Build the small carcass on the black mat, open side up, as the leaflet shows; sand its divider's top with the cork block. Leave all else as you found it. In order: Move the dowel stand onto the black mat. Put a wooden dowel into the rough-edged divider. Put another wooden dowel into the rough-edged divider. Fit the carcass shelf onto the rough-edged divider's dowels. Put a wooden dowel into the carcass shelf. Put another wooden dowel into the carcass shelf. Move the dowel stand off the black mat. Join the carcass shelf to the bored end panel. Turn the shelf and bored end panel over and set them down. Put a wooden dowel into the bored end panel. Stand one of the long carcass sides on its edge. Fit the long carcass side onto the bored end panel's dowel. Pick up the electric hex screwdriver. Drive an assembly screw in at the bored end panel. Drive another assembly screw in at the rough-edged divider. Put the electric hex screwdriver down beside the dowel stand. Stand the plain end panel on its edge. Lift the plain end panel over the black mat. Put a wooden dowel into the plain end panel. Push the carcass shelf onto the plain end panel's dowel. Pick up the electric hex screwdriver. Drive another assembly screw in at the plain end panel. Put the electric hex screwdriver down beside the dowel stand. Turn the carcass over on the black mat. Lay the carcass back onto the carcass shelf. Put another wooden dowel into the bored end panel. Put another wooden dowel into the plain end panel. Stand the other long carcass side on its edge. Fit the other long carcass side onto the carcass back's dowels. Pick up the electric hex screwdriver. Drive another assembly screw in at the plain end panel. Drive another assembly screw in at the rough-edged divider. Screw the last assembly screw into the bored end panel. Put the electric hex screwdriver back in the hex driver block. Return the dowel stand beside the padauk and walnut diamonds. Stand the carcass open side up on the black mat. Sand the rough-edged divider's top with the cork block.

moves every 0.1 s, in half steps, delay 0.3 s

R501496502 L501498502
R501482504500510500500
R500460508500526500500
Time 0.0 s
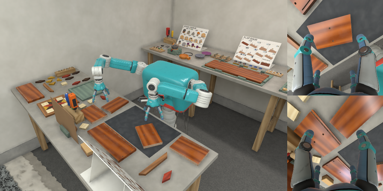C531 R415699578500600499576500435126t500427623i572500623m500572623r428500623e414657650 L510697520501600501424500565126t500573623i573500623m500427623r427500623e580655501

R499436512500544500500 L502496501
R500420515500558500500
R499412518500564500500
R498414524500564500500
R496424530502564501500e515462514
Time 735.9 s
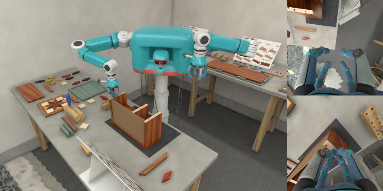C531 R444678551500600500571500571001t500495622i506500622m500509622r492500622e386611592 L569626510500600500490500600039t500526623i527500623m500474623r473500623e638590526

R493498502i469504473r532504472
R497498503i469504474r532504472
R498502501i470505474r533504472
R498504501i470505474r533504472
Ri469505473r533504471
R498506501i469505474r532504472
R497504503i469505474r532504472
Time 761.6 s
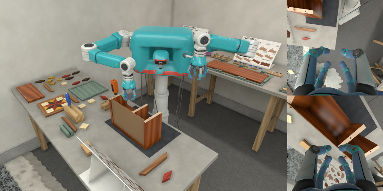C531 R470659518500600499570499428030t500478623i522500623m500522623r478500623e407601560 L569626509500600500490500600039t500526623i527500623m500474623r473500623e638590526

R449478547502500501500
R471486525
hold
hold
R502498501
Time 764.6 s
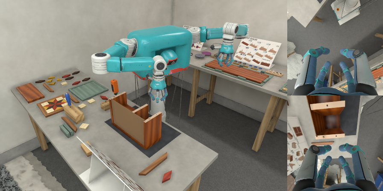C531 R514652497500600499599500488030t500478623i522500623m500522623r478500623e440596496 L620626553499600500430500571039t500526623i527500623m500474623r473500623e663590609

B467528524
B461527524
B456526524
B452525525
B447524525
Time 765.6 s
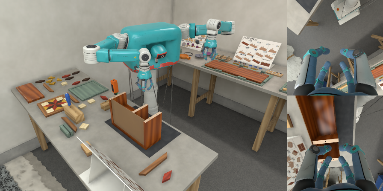C531 R495652533500600499599500487030t500478623i522500623m500522623r478500623e421596534 L602626587499600500431500572039t500526623i527500623m500474623r473500623e644590646

B427517528
B425515528
B423513528
B423512529
B421510529
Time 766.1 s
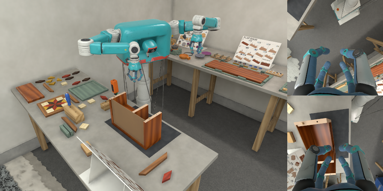C531 R478652565500600499599500487030t500478623i522500623m500522623r478500623e404596567 L585626619500600500431500572039t500526623i527500623m500474623r473500623e627590679

B422509529
B424507529
B426506529
B427505529
B429503528
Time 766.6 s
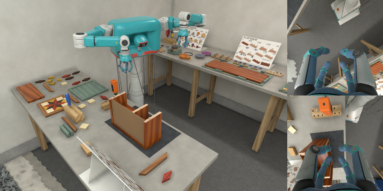C531 R460652601500600499599500487030t500478623i522500623m500522623r478500623e386596602 L567626656500600500431500572039t500526623i527500623m500474623r473500623e609590715

B433503526
B436502523
B440501522
B443501520
R498498499 B447501518
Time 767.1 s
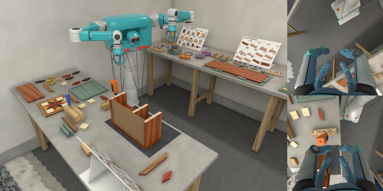C531 R444652635500600499599500489030t500478623i522500623m500522623r478500623e371596633 L550625691500600500430500571039t500526623i527500623m500474623r473500623e591590750

L495496503 B453500517
B457500516
B462500514
R500498500 B468500514
B473500514
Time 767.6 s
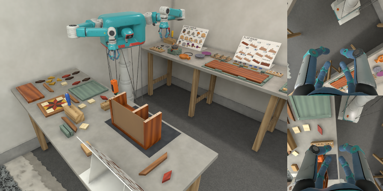C531 R431652659500600499600500490030t500478623i522500623m500522623r478500623e358596657 L536625718500600500428500570039t500526623i527500623m500474623r473500623e578590776

B479500513
B485500512
B490500510
L499498502
hold
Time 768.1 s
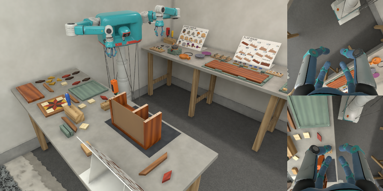C531 R425652672500600499600500491030t500478623i522500623m500522623r478500623e353596667 L530626731500600500428500569039t500526623i527500623m500474623r473500623e571590789

hold
hold
hold
B500500500
R505498497499504498500
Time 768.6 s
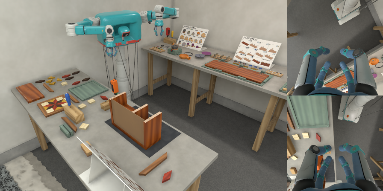C531 R426652673500600499600500493030t500478623i522500623m500522623r478500623e354596667 L530626734500600500427500568039t500526623i527500623m500474623r473500623e570590792

R518500488496510493500
R533500478491522485500e509524496
R550498467488534476500e512538495
R563498455488544468500e513544497 Le500504500
R570494444488554460500e517552498
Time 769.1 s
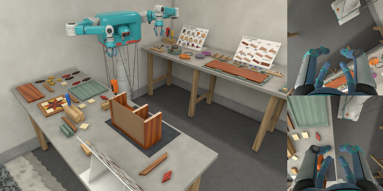C531 R429652672504600497599496487030t500478623i522500623m500522623r478500623e355598667 L529626734500600500427500568039t500526623i527500623m500474623r473500623e570590792

R573488432489564454500e516560500
R572484424493572447500e515568504
R561480417499576442500e512574509
R546480411503578439500e511574513
R528482408505576439500e508576519
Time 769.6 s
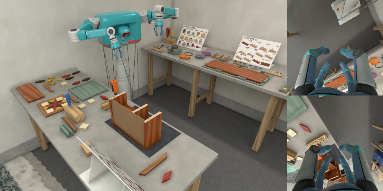C531 R448651656532592478573461444030t500478623i522500623m500522623r478500623e359613666 L529626734500600500427500568039t500526623i527500623m500474623r473500623e570590792

R512486408507574440500e505574522
R494492414510568447500e502566523
R480498425508560453500e502560525
R475502438506550460500e500550523
R475504452506538469500e499538518
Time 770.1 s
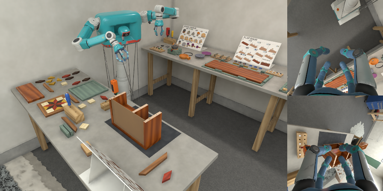C531 R457646630553570451492447416030t500478623i522500623m500522623r478500623e362632671 L529626734500600500427500568039t500526623i527500623m500474623r473500623e570590792

R479502468503526480500
R488500484501514490500
hold
hold
hold
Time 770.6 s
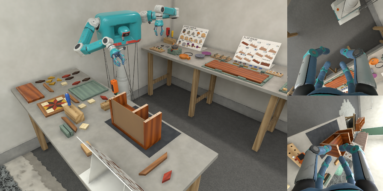C531 R452647615550558436448461424030t500478623i522500623m500522623r478500623e361641675 L529626734500600500427500568039t500526623i527500623m500474623r473500623e570590792

hold
hold
hold
hold
hold
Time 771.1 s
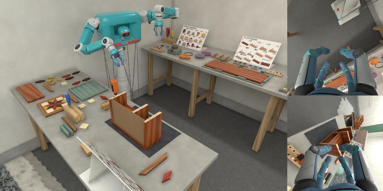C531 R452647615550557435447461425030t500478623i522500623m500522623r478500623e361641676 L529626734500600500427500568039t500526623i527500623m500474623r473500623e570590792

R499496504e507510506
Re523534516
Re537550526
R499498502e544552530
R500496500e549550533
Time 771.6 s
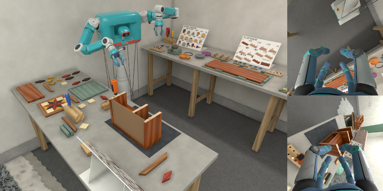C531 R451647615550557435447461425030t500478623i522500623m500522623r478500623e363645677 L529626734500600500427500568039t500526623i527500623m500474623r473500623e570590792

Re555546535
Re556540537
Re558534538
R499496502e563530537
Re554522531
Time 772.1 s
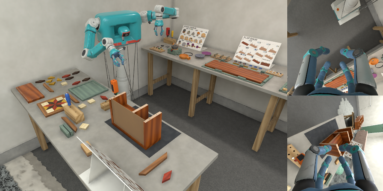C531 R452647615550557435447462424030t500478623i522500623m500522623r478500623e377657686 L529626734500600500427500568039t500526623i527500623m500474623r473500623e570590792

hold
hold
hold
hold
hold
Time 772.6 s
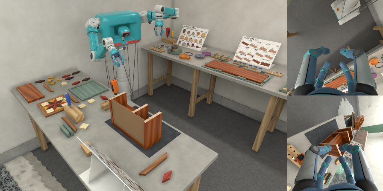C531 R452647615550558435447461425030t500478623i522500623m500522623r478500623e387662692 L530626734500600500427500568039t500526623i527500623m500474623r473500623e570590792

B500500498
B500500493
B499500485
B499500477
R495496505 B499499471
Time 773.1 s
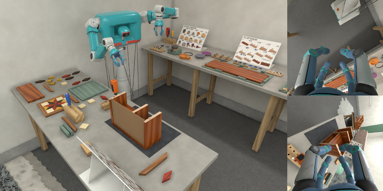C531 R451647615550557435446461425030t500478623i522500623m500522623r478500623e387662693 L529626734500600500427500568039t500526623i527500623m500474623r473500623e570590792

B498498465
L498498499 B498497458
R498498499 B498495451
B498494446
L498498499 B497493440
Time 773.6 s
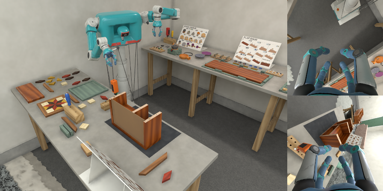C531 R431647616542557430438461432030t500478623i522500623m500522623r478500623e377662700 L523626725500600500435500576039t500526623i527500623m500474623r473500623e571590777

B497491435
B497489429
R498498501 B497487425
L498498499 B498485419
R498498501 B499482415
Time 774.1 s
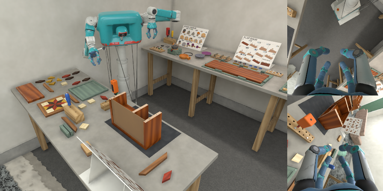C531 R396647622526557422425461447030t500478623i522500623m500522623r478500623e361662716 L509626708500600500453500588039t500526623i527500623m500474623r473500623e567590749

B499480416
B498478416
B498475417
R499496502 B498472419
B498469424
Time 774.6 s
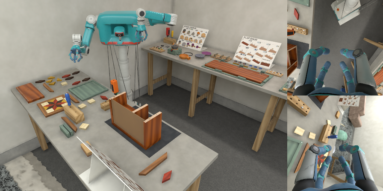C531 R350647642501557418412461472030t500478623i522500623m500522623r478500623e345662742 L484626689500600500482500598039t500526623i527500623m500474623r473500623e551590711

B498467425
B497464426
B497461435
B497458436
R500498500 B497456435
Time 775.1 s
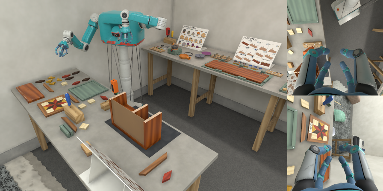C531 R311647675475557422408461501030t500478623i522500623m500522623r478500623e337662771 L453626678500600500514500599039t500526623i527500623m500474623r473500623e523590677

B497453446
B496451456
B496449457
B496447457
B496444469
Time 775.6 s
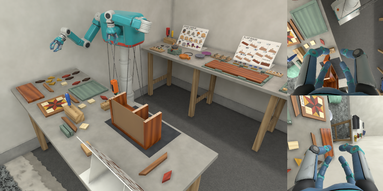C531 R287647706457558430411462523030t500478623i522500623m500522623r478500623e338662793 L426626675500600500538500593039t500526623i527500623m500474623r473500623e495590657

R499500498 B495443479
B495442479
B495441473
B496440478
B497440485
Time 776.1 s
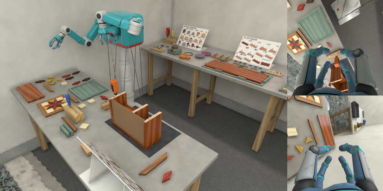C531 R280647724448557437415461535030t500478623i522500623m500522623r478500623e340662805 L413626675500600501549500587039t500526623i527500623m500474623r473500623e478590649

B501439489
L508496502 B512439493
R498500501 B527438514
R488506489 B538439523
B548440523
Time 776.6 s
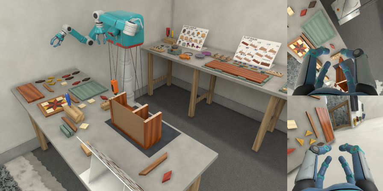C531 R275646737443557441418461542030t500478623i522500623m500522623r478500623e341662811 L405625677499600500556500583039t500526623i527500623m500474623r473500623e466590644

B556441524
R503496505 L503496505 B562442524
B565444525
B565445525
B562446525
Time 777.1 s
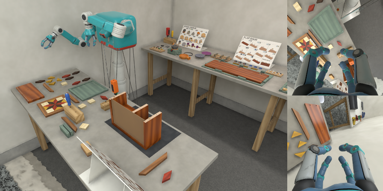C531 R254647720443557441418461542030t500478623i522500623m500522623r478500623e320662794 L383625660500600500556500583039t500526623i527500623m500474623r473500623e446590628

B556447525
B547447526
B536448526
B523448526
hold
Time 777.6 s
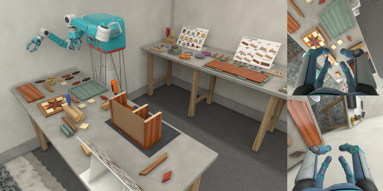C531 R231647701443558441418461542030t500478623i522500623m500522623r478500623e298662776 L360626641500600501556499583039t500526623i527500623m500474623r473500623e423590610

hold
R508492500
hold
hold
R497498503
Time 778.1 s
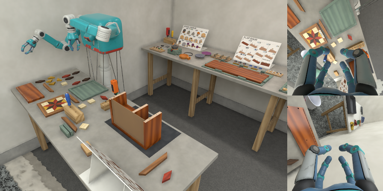C531 R231647689447557438415461537030t500478623i522500623m500522623r478500623e292662768 L364625637500600500551500586039t500526623i527500623m500474623r473500623e427590609

hold
hold
R502498501
hold
R501496502 B498500499
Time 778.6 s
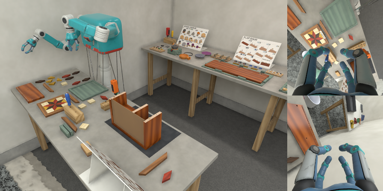C531 R229647692446557439416461538030t500478623i522500623m500522623r478500623e293662769 L361626638500600500553500585039t500526623i527500623m500474623r473500623e425590608

B492500497
B487500502
B489499504
hold
hold
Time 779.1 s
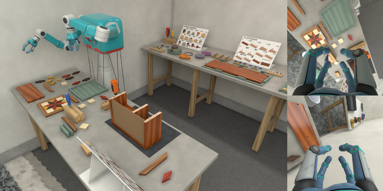C531 R232647692447557438415461537030t500478623i522500623m500522623r478500623e295662770 L365625640500600500552500586039t500526623i527500623m500474623r473500623e429590611

hold
hold
hold
hold
hold
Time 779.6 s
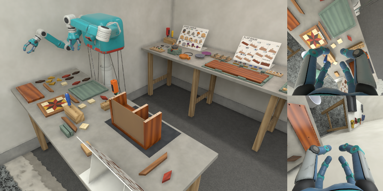C531 R232647695446558439416461538030t500478623i522500623m500522623r478500623e296662773 L363626640500600501553499585039t500526623i527500623m500474623r473500623e428590611

hold
hold
hold
R503498503 L503498503 B500500500
R500508500e505512495 L500508500e498518499
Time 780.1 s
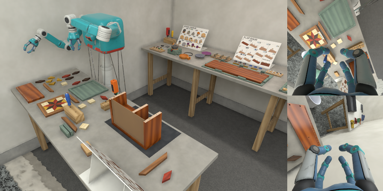C531 R232647695446558439416461538030t500478623i522500623m500522623r478500623e296662773 L364626641500600500553500585039t500526623i527500623m500474623r473500623e428590611

R500520500e509526490 L500520500e494538498
R502532501e509538490 L502532501e494550498
R502540501e508544492 L501540502e496552499
R501548502e512548495 L501550502e498558499
R501546502e510546494 L502546501e498554499
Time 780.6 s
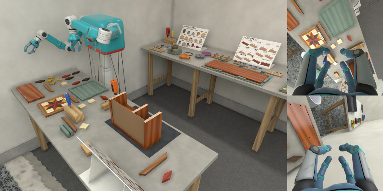C531 R232652695446557439416461538030t500478623i522500623m500522623r478500623e298667771 L364630641500600501553500585039t500526623i527500623m500474623r473500623e427597611

R502538501e505542495 L502538501e498546499
R502536501e503540495 L501536502e498544499
R501536502e505542495 L501538502e496546499
R501536502e503542495 L502536501e496546499
R502536501e502542494 L502534501e496544499
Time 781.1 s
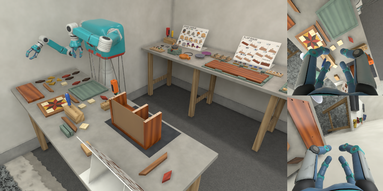C531 R232664695446557439416461538030t500478623i522500623m500522623r478500623e300679770 L364643641500600501553500585039t500526623i527500623m500474623r473500623e427611611

R502538501e503544495 L501538502e496548499
R501538502e503544495 L499540502e496548499
R499540502e503544495 L502540501e498548499
R500540500e503544495 L502540501e498548499
R502540501e503544495 L502542501e496550499
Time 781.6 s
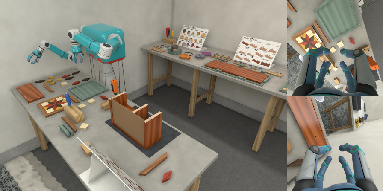C531 R232676695446558439416461538030t500478623i522500623m500522623r478500623e301691768 L364655641500600501553500585039t500526623i527500623m500474623r473500623e426624611

R502538501e506544493 L502540501e496548499
R502532501e504540491 L501534502e496544499
R501522502e499536489 L501522502e494538500
R501510502e501522490 L501510502e494526500
hold
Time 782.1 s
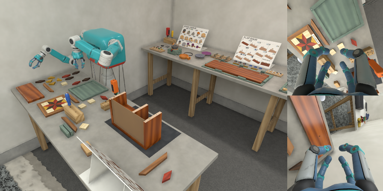C531 R232687695446558439416461538030t500478623i522500623m500522623r478500623e302703766 L364666641500600500553500585039t500526623i527500623m500474623r473500623e425637610

hold
hold
hold
hold
R479514493500498500500t500491500i509500500m500509500r491500500 L478510496507484506500t500509500i508500500m500491500r492500500e502494501
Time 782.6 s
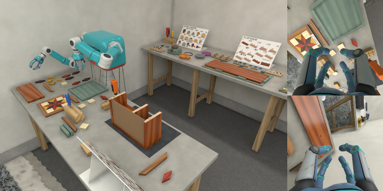C531 R232689695445557439416461538030t500478623i522500623m500522623r478500623e302706765 L364667641500600500553500585039t500526623i527500623m500474623r473500623e424640610

R454530486500496500500t500483500i517500500m500517500r483500500 L453520492513466512500t500517500i516500500m500483500r483500500e506484500
R433542479500496500500t500476500i524500500m500524500r476500500 L430530484519450515500t500524500i524500500m500476500r476500500e496492501
R422550474500494500500t500474500i527500500m500527500r473500500 L416536482522440520500t500526500i526500500m500473500r473500500
R416556474t500473500i528500500m500529500r471500500 L412540481526436521500t500518500
R414552480498496501500t500476500i528500500m500528500r472500500 L411540483526434521500
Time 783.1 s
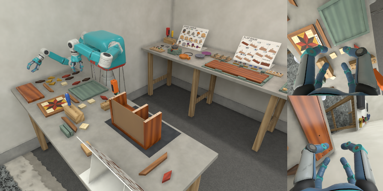C531 R223695692447558438415461536059t500463624i536500623m500536623r464500623e298703765 L354672639492599508532495595068t500542623i540500623m500460624r460500624e424638610

R430544484 L411540483523434523500
R447532490t500490499r490500499 L411540485523434523500i502500500
R472516497 L411540483525436523500
R492504500 L411540483525436523500
L411540485525434523500
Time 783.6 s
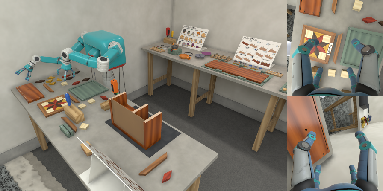C531 R203709686449557436414462534126t500430624i571500623m500571623r429500623e289692762 L328684634465592517474473593105t500560623i559500623m500441624r441500624e417649612

L410540487523434523500
L410540487523434523500
L410542487525434523500
L410540487525434523500
L408540487524434521500
